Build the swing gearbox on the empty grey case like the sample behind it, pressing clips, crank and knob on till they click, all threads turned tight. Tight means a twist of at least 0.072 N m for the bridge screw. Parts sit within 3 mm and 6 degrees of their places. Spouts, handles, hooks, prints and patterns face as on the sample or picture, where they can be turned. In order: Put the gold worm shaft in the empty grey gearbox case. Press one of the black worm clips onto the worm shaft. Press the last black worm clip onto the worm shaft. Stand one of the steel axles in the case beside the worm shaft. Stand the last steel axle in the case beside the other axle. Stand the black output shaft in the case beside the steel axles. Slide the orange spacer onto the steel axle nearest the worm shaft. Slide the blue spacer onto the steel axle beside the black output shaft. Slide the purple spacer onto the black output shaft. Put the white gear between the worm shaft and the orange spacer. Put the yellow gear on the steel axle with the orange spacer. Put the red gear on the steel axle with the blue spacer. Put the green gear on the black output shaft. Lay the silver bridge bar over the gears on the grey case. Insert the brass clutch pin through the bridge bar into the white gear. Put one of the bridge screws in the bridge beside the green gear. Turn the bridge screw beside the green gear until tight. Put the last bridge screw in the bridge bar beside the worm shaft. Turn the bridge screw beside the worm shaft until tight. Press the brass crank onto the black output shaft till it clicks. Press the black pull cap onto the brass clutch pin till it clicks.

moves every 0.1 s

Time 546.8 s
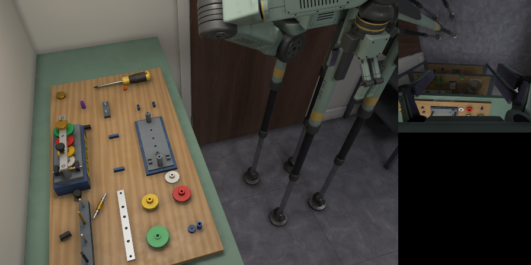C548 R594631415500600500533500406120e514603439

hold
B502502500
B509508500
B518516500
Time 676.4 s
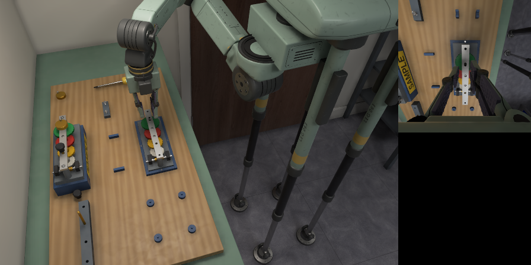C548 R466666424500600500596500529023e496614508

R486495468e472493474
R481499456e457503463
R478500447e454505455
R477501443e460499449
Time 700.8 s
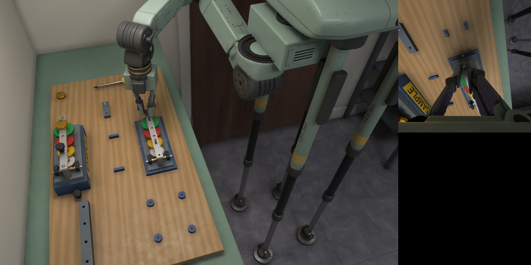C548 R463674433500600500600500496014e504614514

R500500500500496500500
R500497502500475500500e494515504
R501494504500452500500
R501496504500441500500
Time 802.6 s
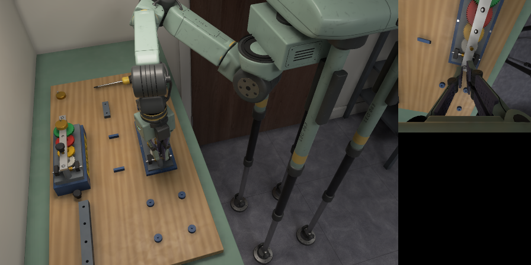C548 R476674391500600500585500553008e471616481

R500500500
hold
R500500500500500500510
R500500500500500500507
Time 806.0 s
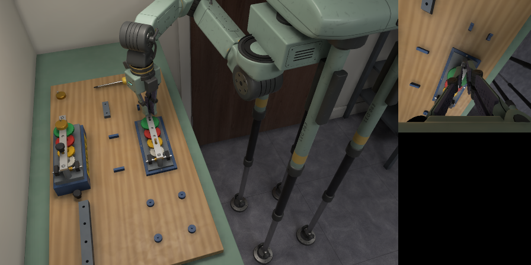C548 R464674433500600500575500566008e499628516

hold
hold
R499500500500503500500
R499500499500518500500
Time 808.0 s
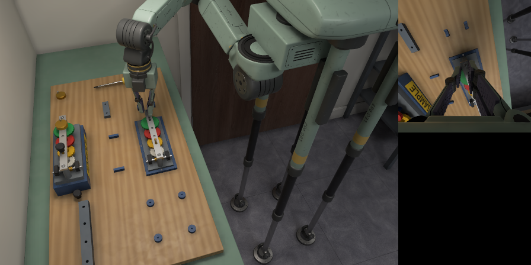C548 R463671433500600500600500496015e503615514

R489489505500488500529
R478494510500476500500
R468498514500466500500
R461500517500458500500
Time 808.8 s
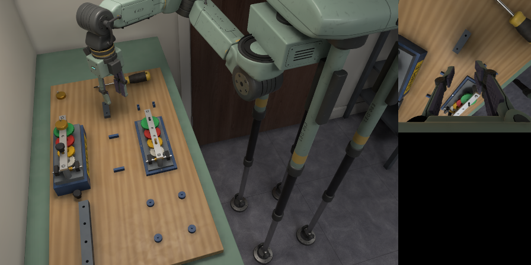C548 R435668445501600499555500583044e493626512

R454500520501450501500e485502489
R453500520500450501500e484499487
R453501520500450501500e484499486
R452500521500449502500e482501484
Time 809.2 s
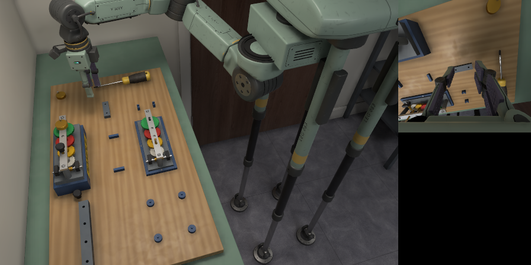C548 R416668453501600499486501599044e486626506

R453502520500450502500
R453508521500450502500
R453516521500450501500
R457524519500453501500
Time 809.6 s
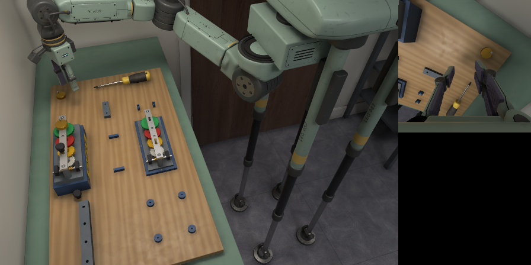C548 R397671461501600499424501565044e477630497

R462528516501459502500
R472524512501470502500
R483516507500482502500
R492507503500491501500
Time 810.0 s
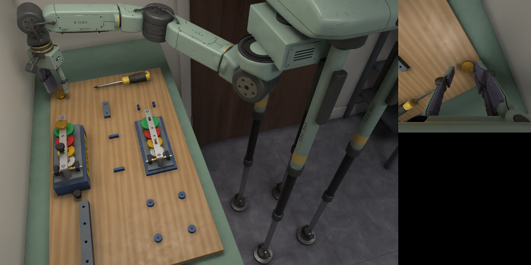C548 R385681466501600499403501526044e470636490

R497502501501497501500
hold
hold
R499503501
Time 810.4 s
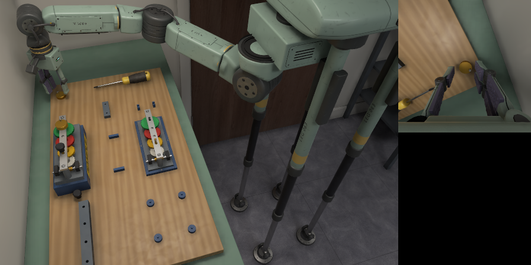C548 R384681467500600500403500523044e470636490

R499506502
R499510502
R499512501
R499512501
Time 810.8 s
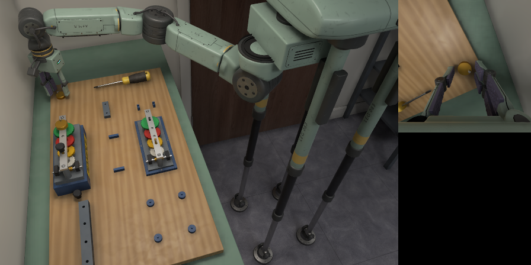C548 R383685467500600500403500523044e470638490

R500509501
R500505500
R500502499499501500475
hold
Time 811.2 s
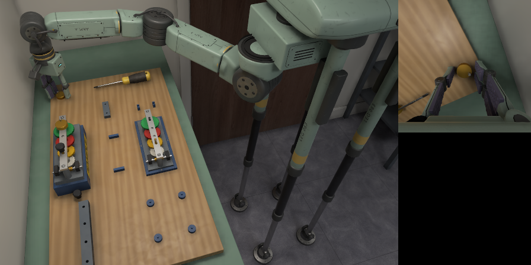C548 R383688467500600500403500523043e470639491

R500500500500500500500
hold
hold
hold
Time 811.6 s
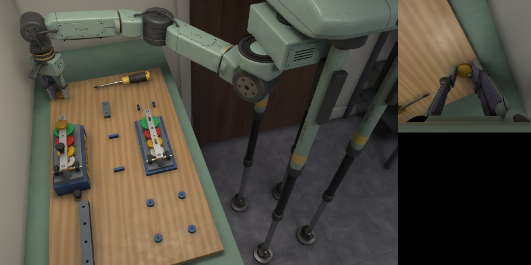C548 R383688467500600500403500523031e470639491

hold
hold
R500499500
R500494500
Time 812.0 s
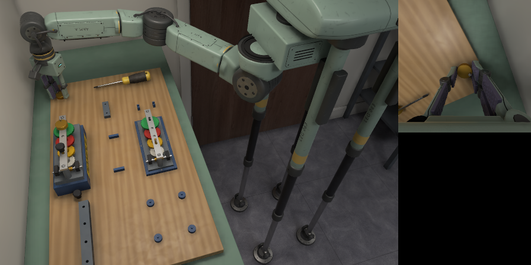C548 R383688467500600500403500523030e470639491

R501486500
R506473497500501500500
R513462494500504500500
R524458488500507500500
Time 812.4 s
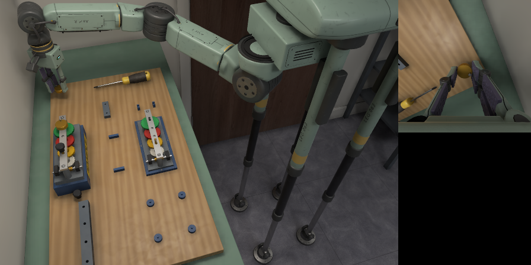C548 R386677466499600500403500526030e471634491

R535462482500509500500
R546473476500512500500e526475522
R554484472500515499500e530477524
R557494471499516498500e527485522
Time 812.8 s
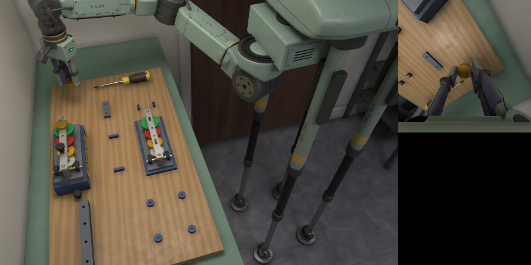C548 R404666457498600501409498542030e481624500

R557498470499515498500
R557500470499516499500
R556500471499516499500
R557501470499516499500e517495511
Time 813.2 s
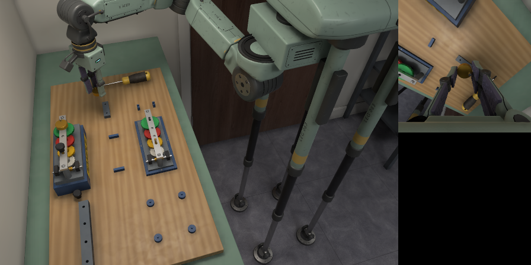C548 R428665445499600500421499561030e491620508

R557500470499515499500e514495508
R556500470499515499500e512492505
R556500471499515499500
R550503473499514499500
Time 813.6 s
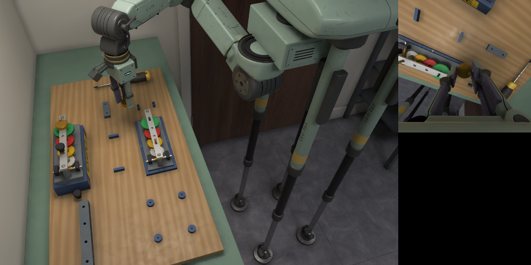C548 R451665433498600500436499577030e497616510

R542506478499512498500e502497499
R530508484499508498500e498503500
R518510490499505499500e498503500
R509507494
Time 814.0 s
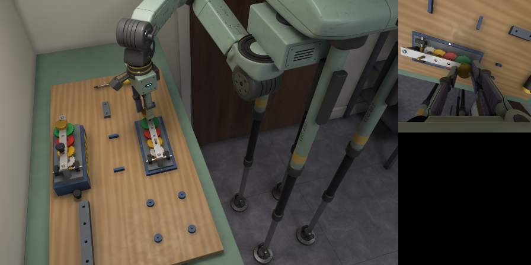C548 R465668426499600500446500584030e498615510

hold
hold
hold
R500500500500501500500
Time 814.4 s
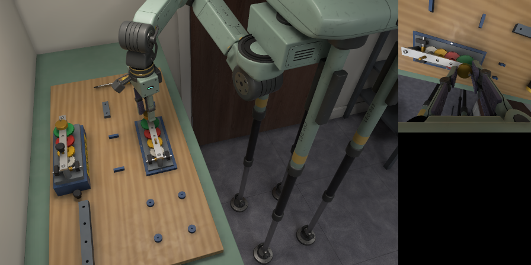C548 R466669425500600499447500585030e498615510

R499501500501504500500e496505500
R499502501501504500500e494509500
R499504500500502500500e494510501
R500505500e495509501
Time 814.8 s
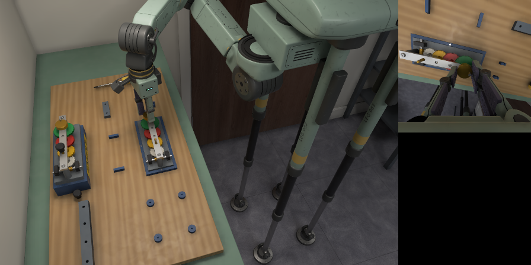C548 R465670425500600500450500587030e496618510

R500506500e496508501
R500506500e497506500
R500506500
R500506500
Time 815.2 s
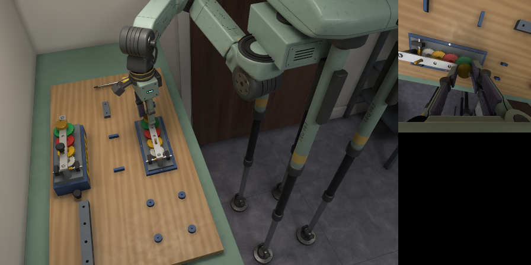C548 R466672425500600500450500587030e495620511

hold
hold
R499503500
R499501500500500500510
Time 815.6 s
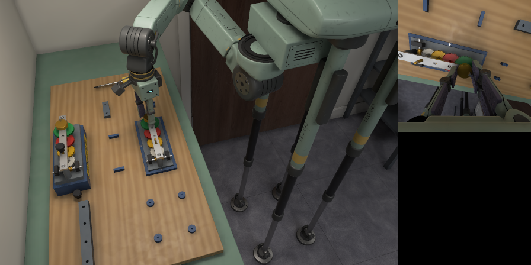C548 R466672425500600500450500587030e495621511

R500500500500500500508
R500500500
hold
R500498500
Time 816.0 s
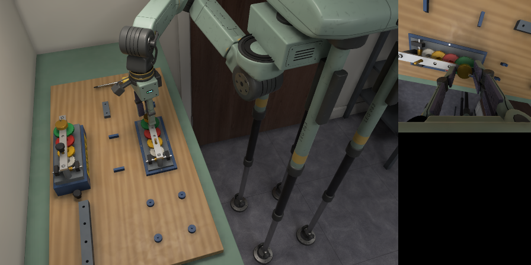C548 R465672425500600500450500587038e495621511

R500490500
R500482500500497500500
R500485500500485500500
R500494500500471500500
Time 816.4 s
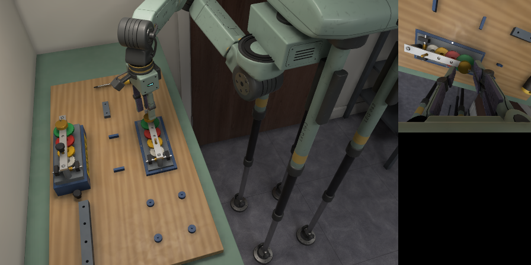C548 R466667425500600500439500579039e495620510

R500500500500464500500
R500501500500462500500e494511499
R500500500500463500500e498503499
R500501500501466500500
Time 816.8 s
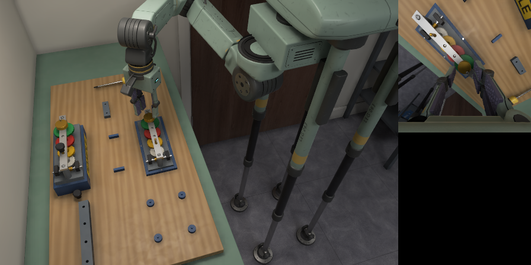C548 R466667426500600500407500536038e492624510

R500504500500478500500
R501507500500492500484
R501505501
hold
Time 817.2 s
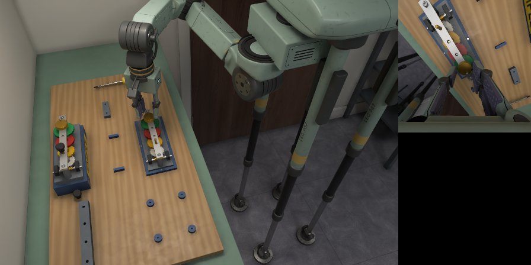C548 R466669426500600500403500523031e491627510

hold
hold
hold
R500501500
R500504500
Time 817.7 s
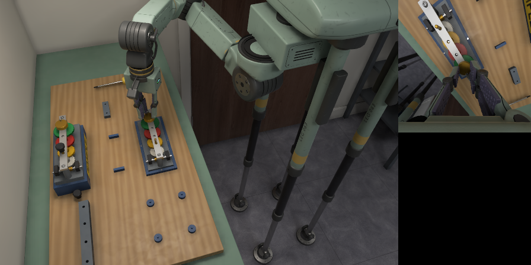C548 R466669426500600500403500524023e491627510

R500507500
R500507500
R500508500
R500511500
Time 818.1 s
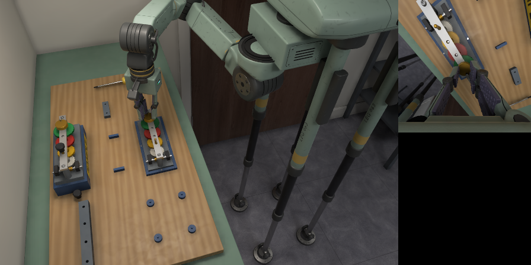C548 R466670426499600500403499524023e491628511

R500513500
R500515500
R500516500
hold
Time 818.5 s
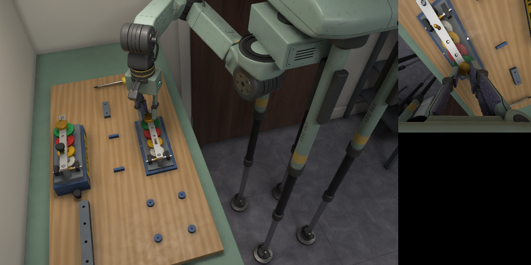C548 R466670426499600500403499524023e491628511

hold
R499509500500500499497
R499503500500500499496
R500501500500500499509
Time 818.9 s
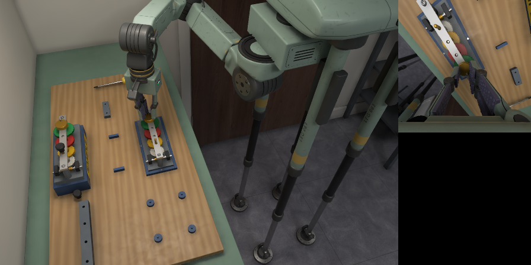C548 R466670426500600500403500524019e491628511

R500499500
R500494500
R499487499
R497477495500498500500
